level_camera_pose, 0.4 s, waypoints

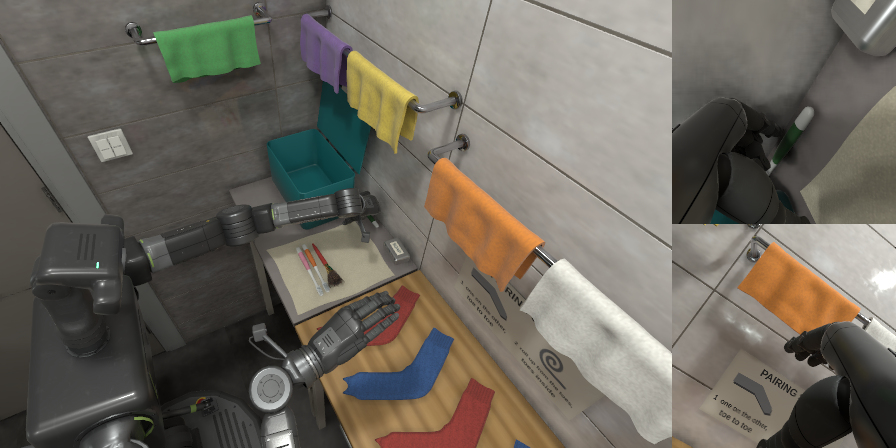R 65 662 371, 67 57 48, 47 -82 32, 96, tips 15 -12 123, 21 106 124, 4 106 125, -13 107 122, -28 104 102. L 81 891 869, -26 86 43, -88 -3 -47, 65, tips 15 8 124, 15 -99 126, 7 -44 74, -10 -40 66, -21 -39 60. Base. Camera 1755, 0 73 69, 100 0 0
R516666343567557548547418532096t500500500i500500500m500500500r500500500l500500500 L520723467474586543412497453065t500500500i500500500m500500500r500500500l500500500 B500500500

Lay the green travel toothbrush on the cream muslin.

L520724467474586543412497453065i500497499m500500499
